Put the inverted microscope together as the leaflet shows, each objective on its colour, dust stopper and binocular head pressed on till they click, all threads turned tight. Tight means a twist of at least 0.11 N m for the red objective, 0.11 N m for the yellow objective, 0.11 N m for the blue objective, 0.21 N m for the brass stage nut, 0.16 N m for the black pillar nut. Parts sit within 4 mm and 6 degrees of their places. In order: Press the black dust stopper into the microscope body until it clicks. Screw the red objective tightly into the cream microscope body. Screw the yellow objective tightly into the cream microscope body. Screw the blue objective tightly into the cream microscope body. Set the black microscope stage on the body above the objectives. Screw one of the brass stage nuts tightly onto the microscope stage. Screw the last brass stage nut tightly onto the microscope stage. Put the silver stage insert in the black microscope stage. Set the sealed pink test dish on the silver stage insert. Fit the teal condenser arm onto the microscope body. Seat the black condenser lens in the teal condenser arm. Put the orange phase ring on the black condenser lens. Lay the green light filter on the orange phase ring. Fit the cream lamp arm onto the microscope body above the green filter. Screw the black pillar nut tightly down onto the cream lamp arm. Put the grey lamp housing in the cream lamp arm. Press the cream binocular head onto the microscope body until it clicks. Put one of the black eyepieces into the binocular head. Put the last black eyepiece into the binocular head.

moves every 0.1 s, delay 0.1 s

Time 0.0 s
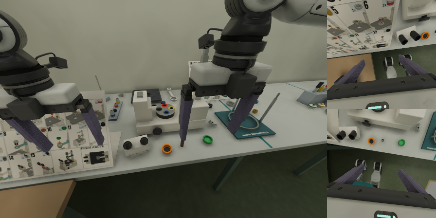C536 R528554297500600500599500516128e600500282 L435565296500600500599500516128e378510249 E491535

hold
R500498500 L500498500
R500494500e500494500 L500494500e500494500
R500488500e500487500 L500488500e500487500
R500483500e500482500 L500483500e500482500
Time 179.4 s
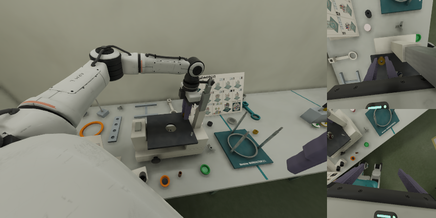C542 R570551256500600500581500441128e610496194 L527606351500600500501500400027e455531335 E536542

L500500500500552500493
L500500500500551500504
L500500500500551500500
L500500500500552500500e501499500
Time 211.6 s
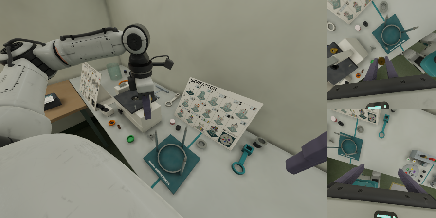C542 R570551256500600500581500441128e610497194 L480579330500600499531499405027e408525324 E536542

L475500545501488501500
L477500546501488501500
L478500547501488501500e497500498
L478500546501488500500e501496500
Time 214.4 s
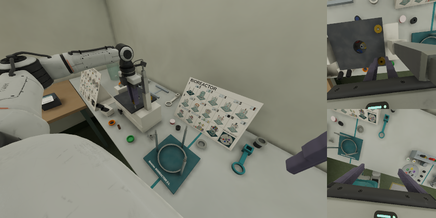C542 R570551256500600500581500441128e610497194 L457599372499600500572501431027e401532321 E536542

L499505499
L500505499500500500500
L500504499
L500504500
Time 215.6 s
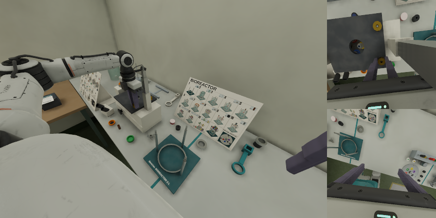C542 R570551256500600500581500441128e610497194 L456605371500600499572499431027e401534321 E536542

hold
hold
L500504501500519500500
L500504501500538500500
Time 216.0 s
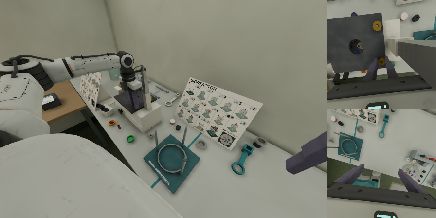C542 R570551256500600500581500441128e610497194 L456605371500600499564499423027e401534321 E536542

L500504501501544500500e501498500
L500504501500545500500e500497500
L500504501500545500500e500500500
L500504501500545499500e499501499
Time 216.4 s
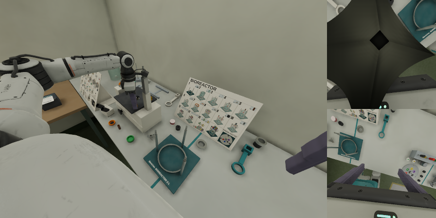C542 R570552256500600500581500441128e610497194 L456606371499600500510500401027e401533321 E536542

L500504502500545499500
L500503502500545500500
L500503502500545500500
L500504502500542500510
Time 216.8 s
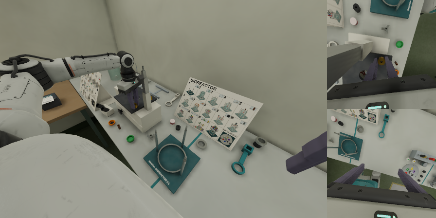C542 R570551256500600500581500441128e610497194 L456605371500600500438499422027e401534321 E536542

L500504502500526500506
L500504502500505500500
L500503501500479500500
L500500500500459500500e499496498
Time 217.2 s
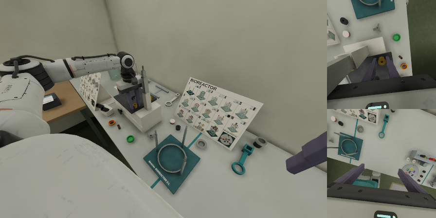C542 R570551256500600500581500441128e610497194 L456606371499600500427499432033e401534321 E536542

L500499499500450500500
L501499500500448500500
L500500500500448500500
L500500500500449500500
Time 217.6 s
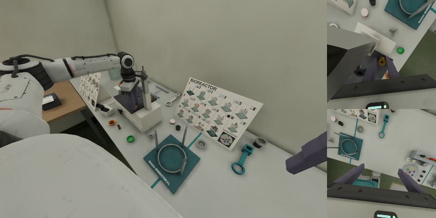C542 R570551256500600500581500441128e610497194 L456606372500600500493500400033e401533321 E536542

L500500500500449500500
L500500500500448500500
L500500500500448500500e501498500
L500500500500452500487
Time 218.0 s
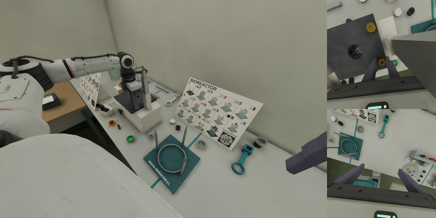C542 R570551256500600500581500441128e610497194 L456606372500600500567500426033e401534321 E536542

L500500500500471500500
L500500499500494500500
L500500500500521500500
L500500500500542500500
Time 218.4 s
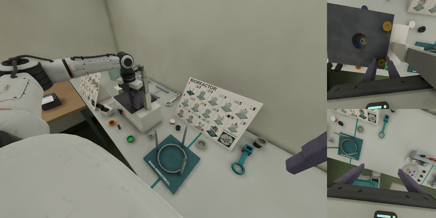C542 R570551256500600500581500441128e610497194 L456606371500600500585500448028e401534321 E536542

L500500500500550500500
L499500501500551500500e501498500
L499500501500552500500
L499500501500552500504
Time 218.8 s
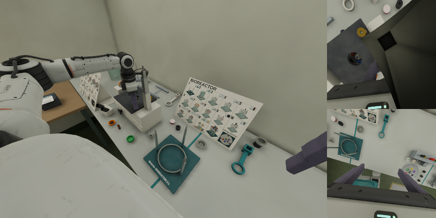C542 R570551256500600500581500441128e610497194 L456606371500600500526500403027e401534321 E536542

L499500501500551500500
L499500502500551500500
L499500502500552500500e501498500
L499500502500548500510
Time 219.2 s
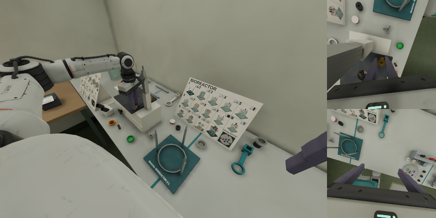C542 R570551256500600500581500441128e610497194 L456606371500600500449500414027e401534321 E536542

L499500503500529500506
L500501500500506500500
L501500499500479500500
L500500500500458500500
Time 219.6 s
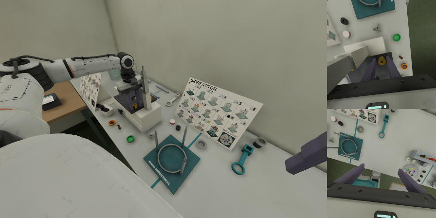C542 R570552256500600500581500441128e610497194 L456607371500600500426500432033e401534321 E536542

L500500500500450500500
L500500500500449500500e501497500
L500500500500449500500
L500499500500448500500
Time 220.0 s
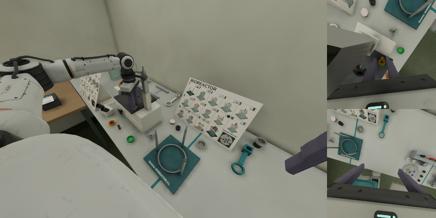C542 R570552256500600500581500441128e610497194 L456607372500600500493500400033e401534321 E536542

L500500499499448500500
L500500500500448500500
L500500500500448500500
Re499500500 L500500500500452500488e501497500
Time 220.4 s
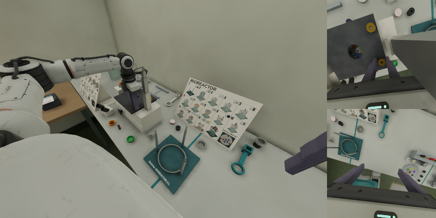C542 R570552256500600500581500441128e611497194 L456607371500600500574500433033e401535320 E536542

L500500501500471500500
L500500500500494500500
L500500499499521500500
L500500500500542500500
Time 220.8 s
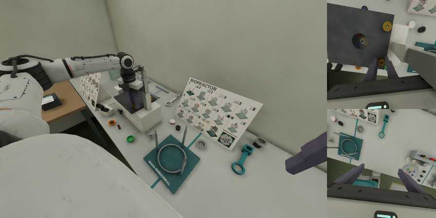C542 R570552256500600500581500441128e610497194 L456606371500600500581500441027e401534321 E536542

L499500500500550500500
L499500500500552500493
L499500500500552500504
L499500501500551500500e501498500
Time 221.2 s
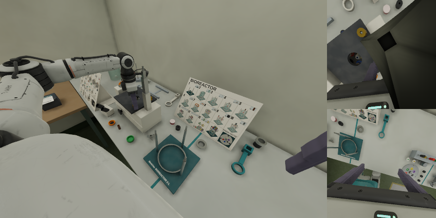C542 R570552256500600500581500441128e610497194 L456606371500600500525500403027e401534321 E536542

L499500501500551500500
L498500502500552500500
L498500502500552500500
L498500503500548500500
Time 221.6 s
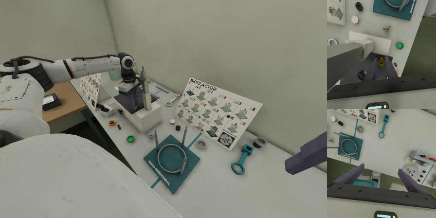C542 R570552256500600500581500441128e610497194 L456607371500600500440500420027e401534321 E536542

L499500503500529500500
L499500503501510500500
hold
hold
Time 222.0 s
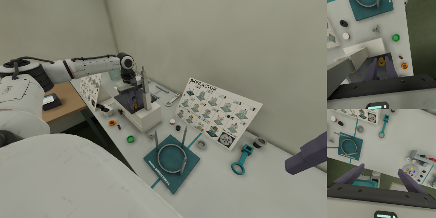C542 R570552256500600500581500441128e610497194 L456607371500600499421500439027e401535321 E536542

L500500500500500500500
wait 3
L500500502500499500510
L499500503501495500506
L499500503501477500500
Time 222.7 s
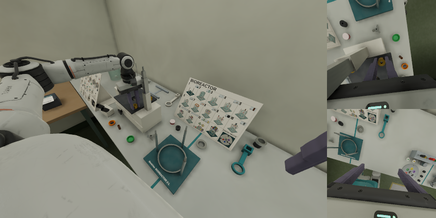C542 R570552256500600500581500441128e610497194 L456607371500600499421500439027e401535321 E536542

L500500503500457500500
L500500501500449500500
L500500499500448501500
L500500499500448500500
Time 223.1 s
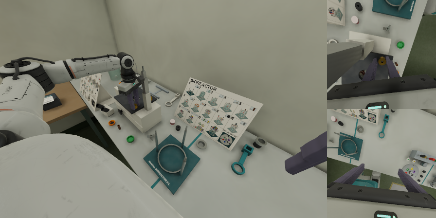C542 R570552256500600500581500441128e610497194 L456607372500600500474500403033e401535321 E536542

L500500500500449500500e501498500
L500500500499449500500
L501500500500448500500
L500501500500448500500
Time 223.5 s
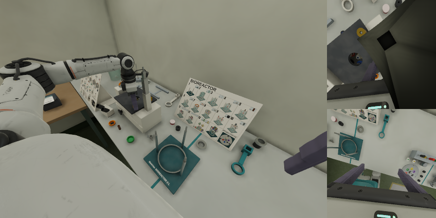C542 R570552256500600500581500441128e611497194 L456607372500600500542500409033e401536321 E536542

L500500500500452500487
L500500500500470500500
L500500500500494500500
Re499500500 L500500500500521500500e500496500
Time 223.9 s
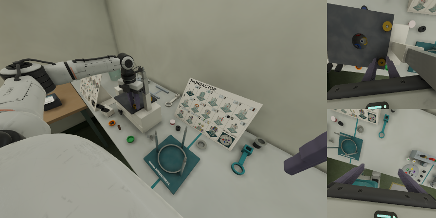C542 R570553256500600500581500441128e611497194 L456607372500600500589500454033e401536321 E536542

L500500500500542500500
L499500500500550500500
L499500500500551500500
L499499500500552500504
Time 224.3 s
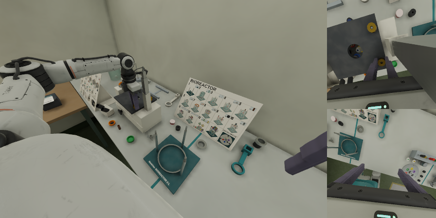C542 R570552256500600500581500441128e610497194 L456607371500600500554500416027e401535321 E536542

L499499501500552500500
L498499501500551500500
Re500501500 L498499502500551500500e501497500
L498499502500552500500
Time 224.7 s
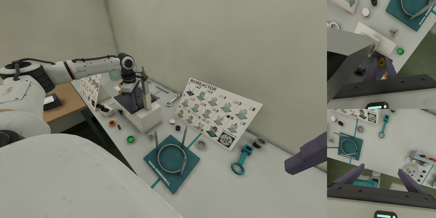C542 R570552256500600500581500441128e610497194 L456607371500600500477500403027e401536321 E536542

L499499503500548500510
L499499503500529500506
L500501500500506500500
L500500499500479500500
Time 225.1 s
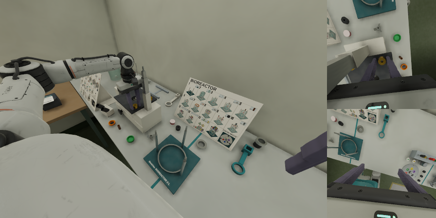C542 R570552256500600500581500441128e610496194 L456607372500600500423500436037e401535321 E536542

L500500500500458500500
L500500500500450500500
L500500500500449500500e501498500
L500500500500448500500
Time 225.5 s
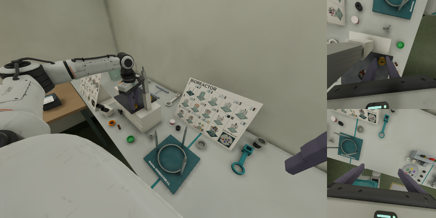C542 R570552256500600500581500441128e610496194 L456607371500600500474500403033e401535321 E536542

L500500500500448500500
L500500500499448500500
L500500500499448500500
Re499500500 L501500500500449500500e500497500
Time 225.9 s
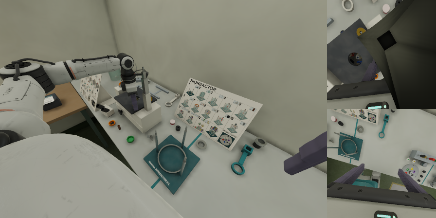C542 R570552256500600500581500441128e610497194 L456607372500600500543500410033e401536321 E536542

L500500500500453500487
L500499500500471500500
L500500500500493500500
L500500500500521500500
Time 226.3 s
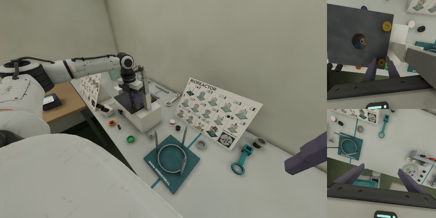C542 R570552256500600500581500441128e610496194 L456607372500600500588500453029e401535321 E536542

L500500500500542500500
L500500500500550500500
L499500500500552500500
L499500501500552500500
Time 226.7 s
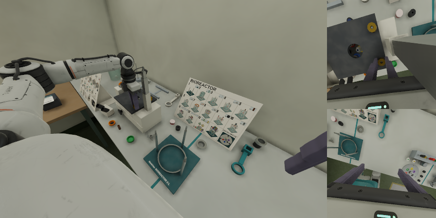C542 R570552256500600500581500441128e610496194 L456607371500600500554500416027e401535321 E536542

Re500501500 L499500501500551500500e500497500
L499500501500551500500
L499500502500552500500
L499500502500552500500
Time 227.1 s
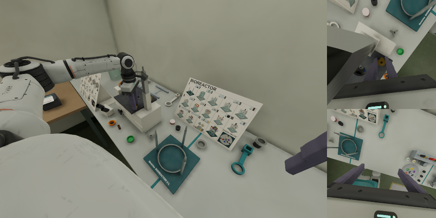C542 R570552256500600500581500441128e610496194 L456607371500600500478500403027e401535321 E536542

L499500502500548500500
L499500503500529500500
L499500503500510500500
hold
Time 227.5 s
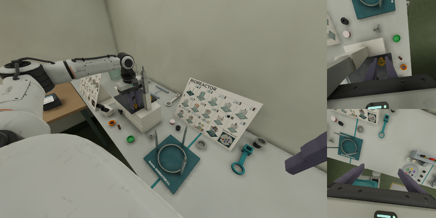C542 R570552256500600500581500441128e610496194 L456607371500600499422500437027e401535321 E536542

hold
L500501501500500500500
hold
hold
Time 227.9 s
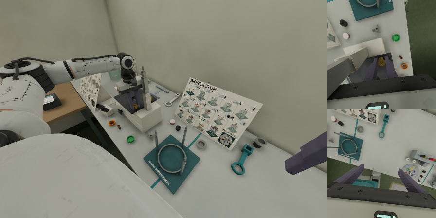C542 R570552256500600500581500441128e610496194 L456607371500600499421500438027e401535321 E536542

hold
L500500500500500500500
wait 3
L500500501500499500510
L500500502500499500506
L500500503500495500500
L500500502500477500500
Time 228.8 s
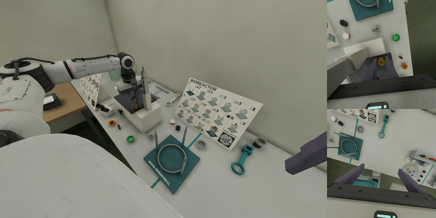C542 R570552256500600500581500441128e610496194 L456607371500600500422500438037e401535321 E536542

L500500500500458500500
L500500499500450500500
L500500500500448500500
L500500500500448500500
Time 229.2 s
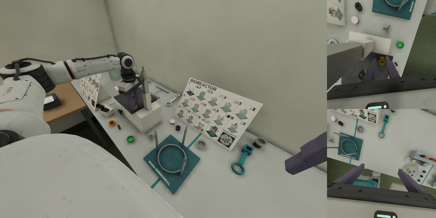C542 R570552256500600500581500441128e610496194 L456607371500600500465500406033e401536321 E536542

L500500500500448500500e499498500
L500500500500449500500
L500500500500449500500
L500501500499448500500
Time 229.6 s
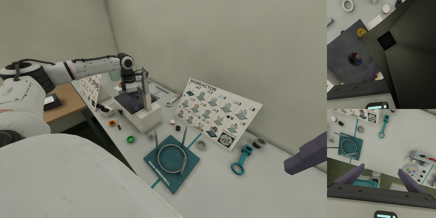C542 R570552256500600500581500441128e610497194 L456607372500600500542500409033e401536321 E536542

L500500500499452500488
L500500500500471500500
L500500500500494500500
L500500500500521500500
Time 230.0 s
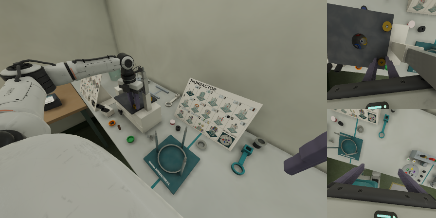C542 R570553256500600500581500441128e610497194 L456607372500600500588500453027e401537321 E536542

Re499500500 L500500500500542500500e500497500
L500500500500550500493
L499500500500552500504
L499500500500552500500
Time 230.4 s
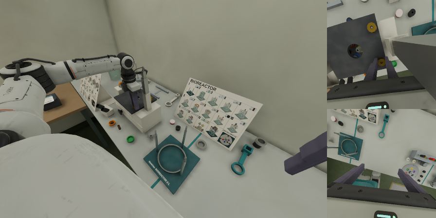C542 R570552256500600500581500441128e610496193 L456607371500600499554499416027e401536321 E536542

L499500501500551500500
L499500501500551500500
Re499500500 L499500502500552500500e500497500
L499500502500552500500
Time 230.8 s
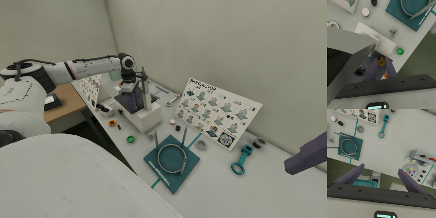C542 R570552256500600500581500441128e610496194 L456607371500600500468499405027e401536321 E536542

L499500502500548500510
L499500503500529500506
L500500500500506500500
L500499499500479500500
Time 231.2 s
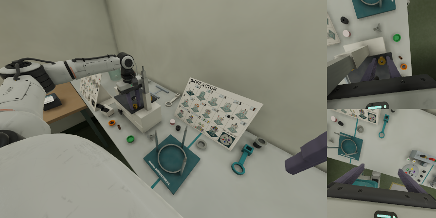C542 R570552256500600500581500441128e610496193 L456607371499600500423499436037e401536321 E536542

L500500500500458500500
L500500500500450500500
L500500500500449500500
Re500500500 L500500500500448500500e500497500
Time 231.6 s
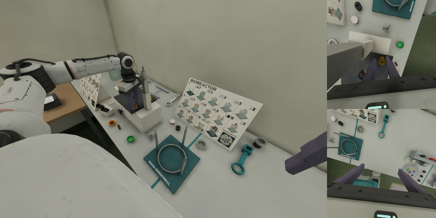C542 R570552256500600500581500441128e610496193 L456607371500600500465500406033e401536321 E536542

L500500500500448500500
L501500500500448500500
L500501500500448500500
L500500500500449500500
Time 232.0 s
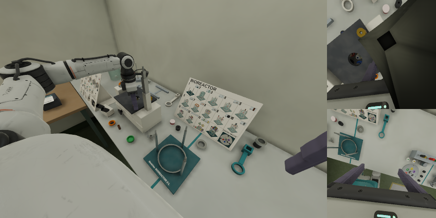C542 R570552256500600500581500441128e610496193 L456607371500600500542500409033e401536321 E536542

L500500500500452500487
L500500500500471500500
L500500500500494500500
Re500500500 L500500500500521500500e500496500
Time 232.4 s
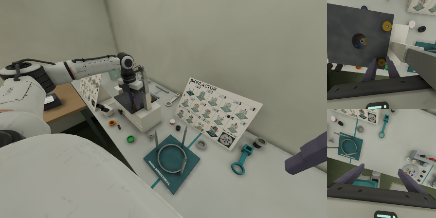C542 R570552256500600500581500441128e610496193 L456607372500600500588500453033e401536321 E536542

L500500500500542500500
L500499500500550500500
L499500500500551500500
L499500500500551500500
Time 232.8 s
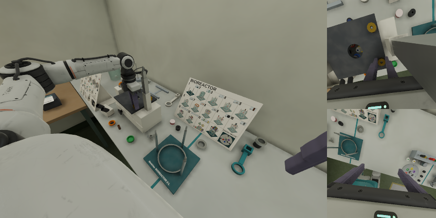C542 R570552256500600500581500441128e610496193 L456607371500600500545500411027e401536321 E536542

L499500501500552500500
L499500501500552500504
L499500502500551500500e500498501
L499500502500551500500
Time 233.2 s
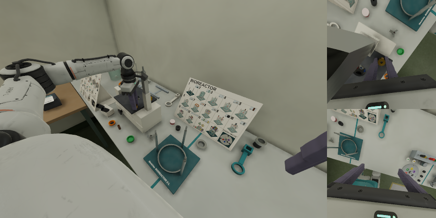C542 R570552256500600500581500441128e610496193 L456607371500600500477500403027e401536321 E536542

L499500502500548500500
L499500503501530500500
L499500503501510500500
hold
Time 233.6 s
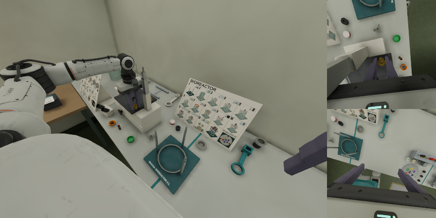C542 R570553256500600500581500441128e610496194 L456607371500600499423500437027e401537321 E536542

hold
hold
hold
L500500500500500500500
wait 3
L500500502500499500510
L499500503500495500506
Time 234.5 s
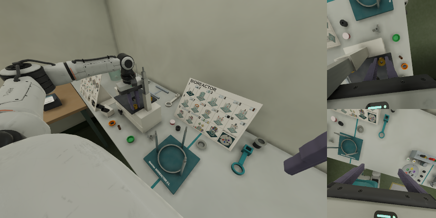C542 R570553256500600500581500441128e610496193 L456607371500600499422500438027e401537321 E536542

L499500503501477500500
L499500503501458501500
L500500501500450500500
L501500500500448500500
